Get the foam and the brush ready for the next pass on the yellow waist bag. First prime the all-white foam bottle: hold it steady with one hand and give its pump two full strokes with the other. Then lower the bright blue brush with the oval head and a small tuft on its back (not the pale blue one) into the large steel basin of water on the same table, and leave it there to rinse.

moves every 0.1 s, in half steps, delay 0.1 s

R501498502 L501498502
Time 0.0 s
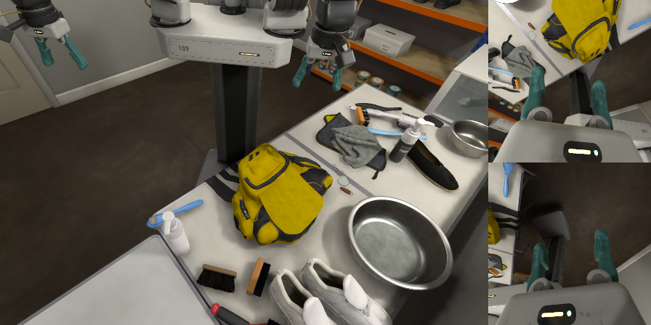C549 R397580391500600500401500514072e435488448 L543580374500600500401500514072e535486440

R501502502 L501502502
R499512502e500514500 L501512502e500514500
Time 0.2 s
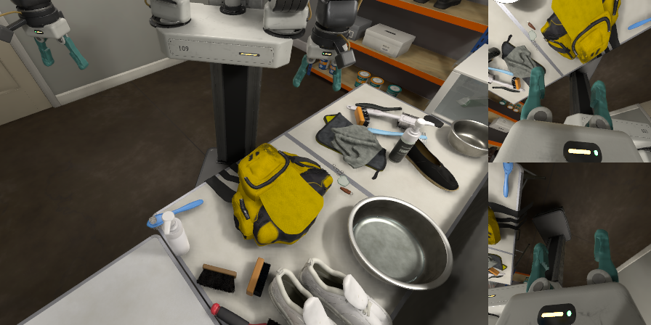C549 R397581391500600500401500514072e435488447 L543581374500600500401500514072e535486440

R499526502e500530500 L499528502e499530502
R501538502e500540500 L499540502e500540500
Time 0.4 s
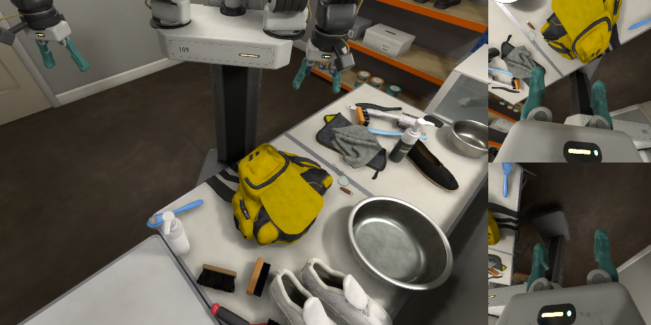C549 R397584391500600500401500514072e435491447 L543584374500600500401500514072e535489440

R501548502e499542498 L501548502e501542496
R501550502e497544497 L501548502e501542496
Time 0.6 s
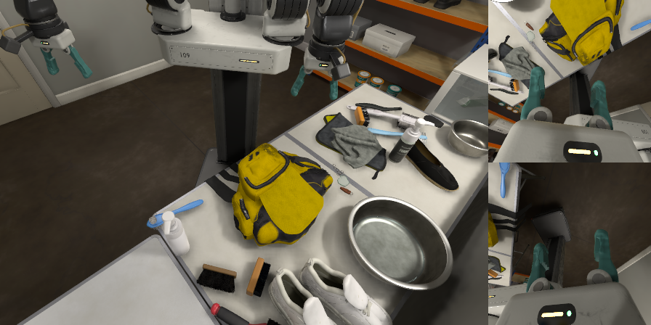C549 R397589391500600500401500514072e435496447 L543589374500600500401500514072e535494439

R501544502e499542498 L499544502e501542498
R499542502e501542498 L499542502e500542500
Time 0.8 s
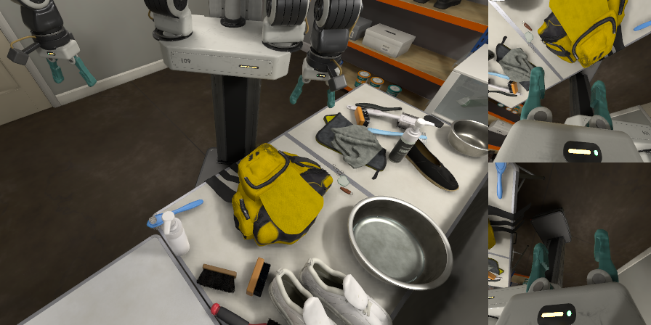C549 R397596391500600500401500514072e434501447 L543595374500600500401500514072e535499439

R499540502e500542500 L501540502e499542502
R501538502e499542502 L501538502e499542502
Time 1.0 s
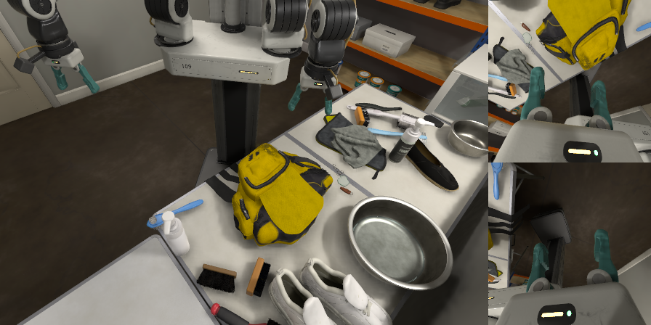C549 R397599391500600500401500514072e434505447 L543599374500600500401500514072e535503439

R501536502e501542502 L499538502e499542502
R499538502e502542501 L499538502e499542502
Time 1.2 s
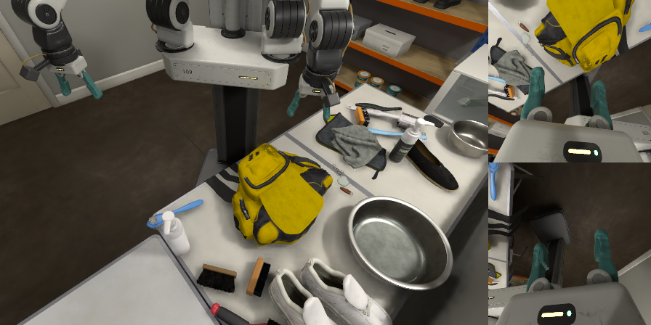C549 R397603391500600500401500514072e435510447 L543603374500600500401500514072e535508439

R499542502e501544498 L501542502e500542500
R501542502e500542500 L501542502e500542500
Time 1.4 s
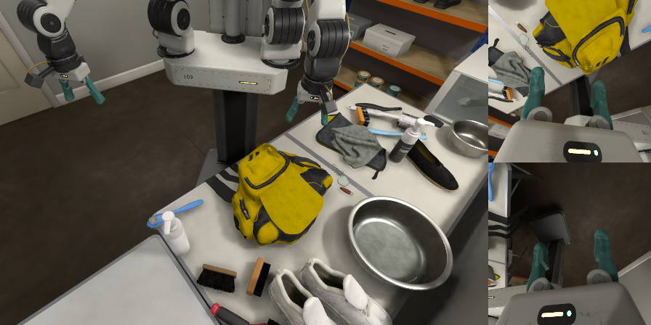C549 R397608391500600500401500514072e435514447 L543608374500600500401500514072e535512439

R501540502e499542502 L501540502e500542500
R499530502e503540505 L499530502e498540506
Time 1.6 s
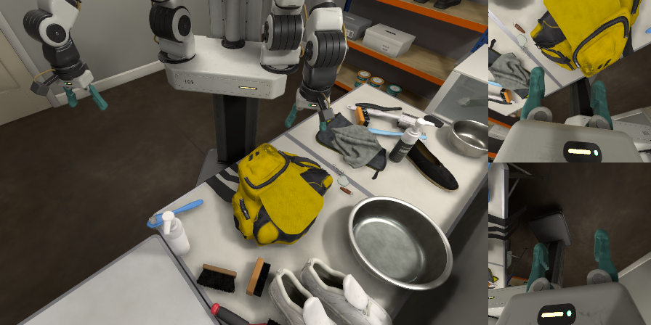C549 R397612391500600500401500514072e434519447 L543612374500600500401500514072e535517439

R499518502e503530505 L499516502e500530508
R501504502 L501504502
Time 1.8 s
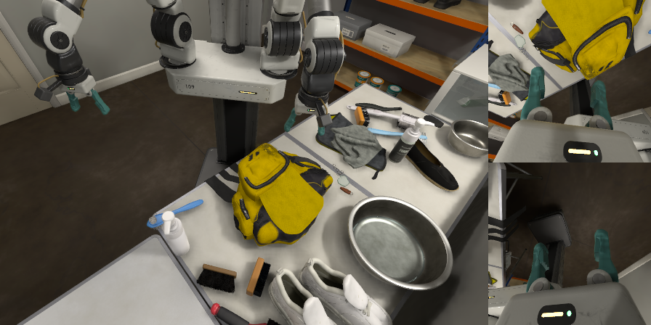C549 R397615391500600500401500514072e435522448 L543614374500600500401500514072e535521440

hold
hold
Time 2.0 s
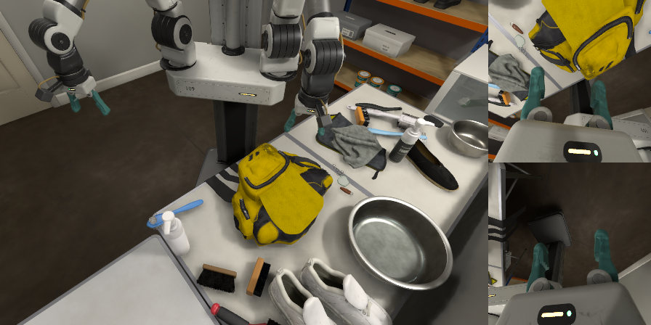C549 R397615392500600500401500514072e435523448 L543614374500600500401500514072e535521440

hold
hold
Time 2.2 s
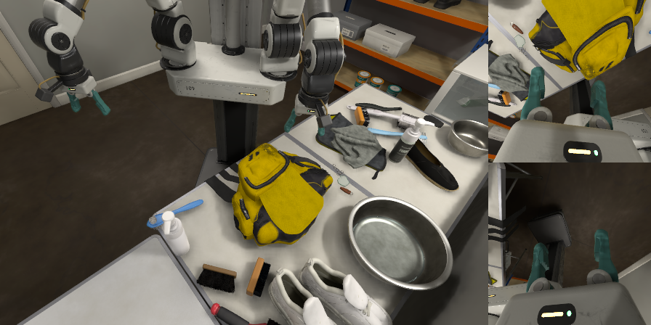C549 R397615391500600500401500514072e435522448 L543614374500600500401500514072e535521440

R513506489494498500500 L482500491498504501460
R530514475485496500500 L461498477495508503460
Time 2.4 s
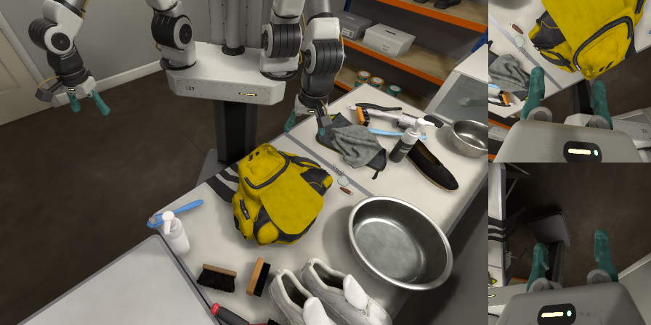C549 R398615391500600498401500514072e435522448 L542614373500600500401500515072e535521440

R548522459477494500500 L436498460493514504460
R562530447471494500500 L419498447491518504500
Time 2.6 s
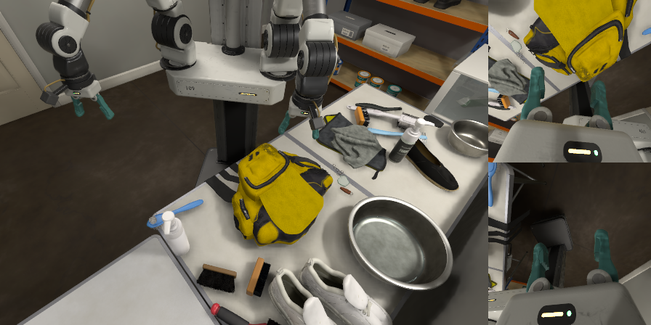C549 R403618386500600491401501511072e436522447 L535614369498600497402499520072e534521437

R573534439465492501500 L410498442488520505500
R578534436463492500500 L407498439488520507460
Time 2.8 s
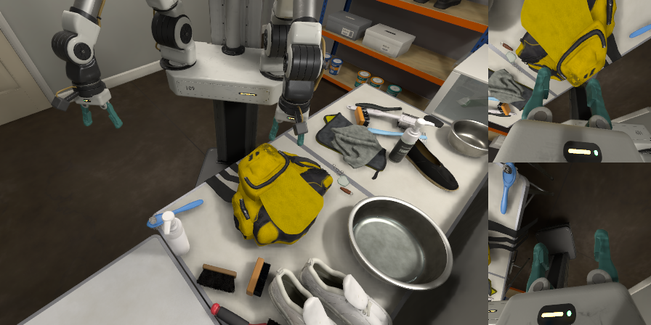C549 R410622379500598479400502509072e437523447 L526614363497600494404499527032e533522433

R578534436463492500500 L405498439488522507468
R578534434463492500500 L403496438486522506500
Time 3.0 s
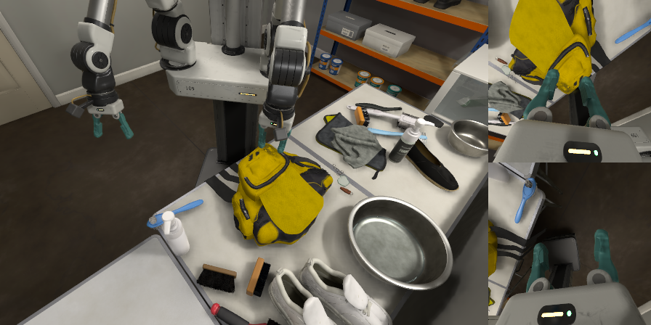C549 R421626370501593463400503505072e437523444 L513614354493599490407498537024e532524428

R578534434463490500500 L401496438486522506500
R576536436463490500500 L401496438488522507500
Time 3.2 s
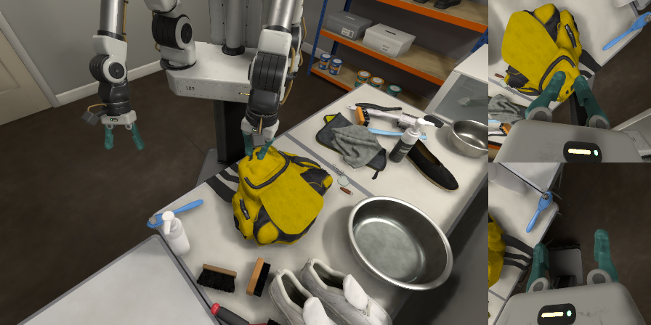C549 R427629365502589454400503502072e435525440 L505614349491599486409498542000e529526423

R576534436463492500500 L403498438488520507500
R578530434461492498500 L403496438486520506500
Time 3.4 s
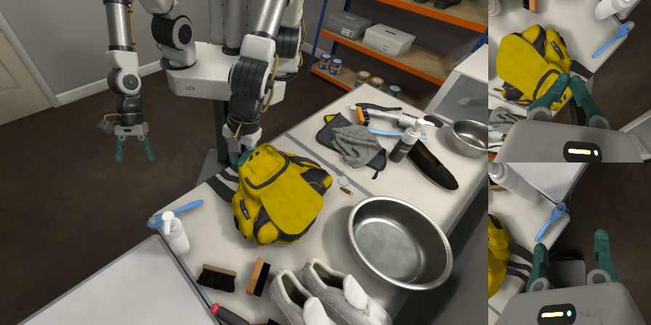C549 R437635356503580440400502497072e428529435 L492614340487598483414497551000e527529417

R581528433461490498500 L403496438486522506500
R578528434461492498500 L405496439488522507500
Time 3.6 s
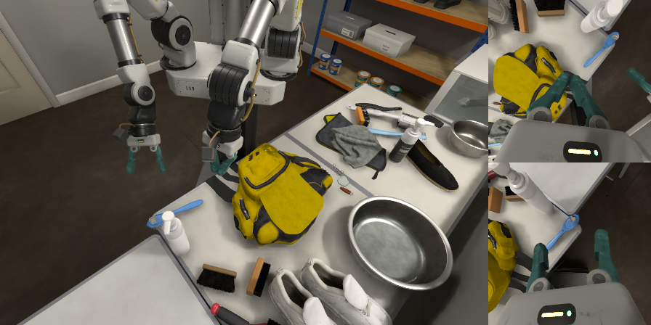C549 R443637351505574433400502494072e420536428 L484614335485597480417498556000e524533412

R577528438463492500500 L406496441488520507500
R571526445467492499500 L415498446488518505500
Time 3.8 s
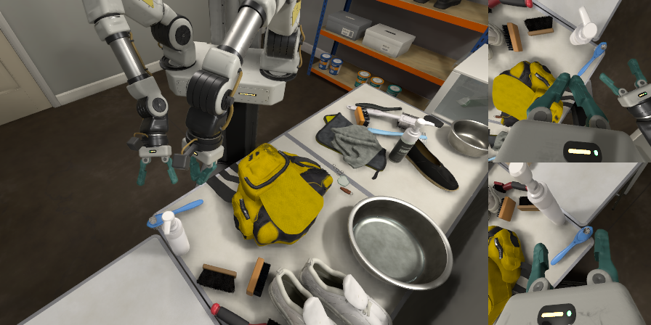C549 R451641344507564424400501492072e417545420 L474613329481596478422498562000e520539406

R553520458473494499500 L437498458491514504500
R536514473482496499500 L456496471493510504500
